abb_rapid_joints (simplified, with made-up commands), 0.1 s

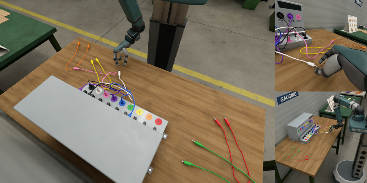R joints 30 74 130 -72 48, 417 -167 867, 51 22 -83, 40 -92 0, 10, tips 15 29 124, 15 65 125, 6 43 74. Torso joints 829. Camera 929 135 1447, -51 -20 -83, -35 94 -1
MoveAbsJ [30.2,73.8,130.3,-72.4,47.6], v10, fine, tool0;
g_MoveTo 10.3;
Set_thumb [15.2,28.6,124.3];
Set_index [15.3,64.5,124.9];
Set_middle [6.4,43.3,74.3];
Set_torso [828.6];

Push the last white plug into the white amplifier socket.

MoveAbsJ [29.4,73.8,128.5,-70.6,47.8], v80, fine, tool0;
g_MoveTo 10.7;
Set_thumb [15.4,28.4,124.3];
Set_index [15.1,65.0,125.0];
Set_middle [6.3,43.1,74.0];
